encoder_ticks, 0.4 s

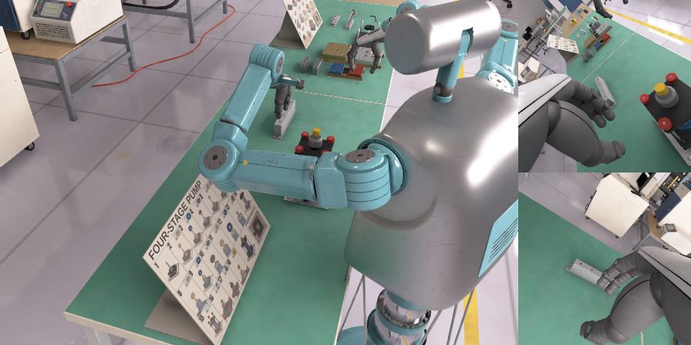R joints 117 75 -105 94 104 -58 0, 513 -385 1106, -5 14 -99, 94 34 0, 50, tips 15 15 125, 24 79 126, 7 80 126. L joints 79 26 -53 106 73 -84 12, 476 36 1125, 1 -2 -100, -53 85 -3, 30, tips 15 -24 124, 24 -69 125, 6 -70 125. Torso joints 338. Base. Camera -310 844 1783, 58 -54 -62, -68 -74 0
3381,2899,853,3121,3236,1385,2044,50,15,15,125,24,79,126,7,80,126,2947,2349,1450,3252,2881,1087,2185,30,15,-24,124,24,-69,125,6,-70,125,338,0,0,2048

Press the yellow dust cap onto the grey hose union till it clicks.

3381,2899,853,3120,3237,1384,2043,50,15,14,125,24,79,126,7,80,126,3004,2426,1498,3162,2973,1038,2084,30,15,-25,124,24,-69,125,6,-70,124,338,0,0,2048
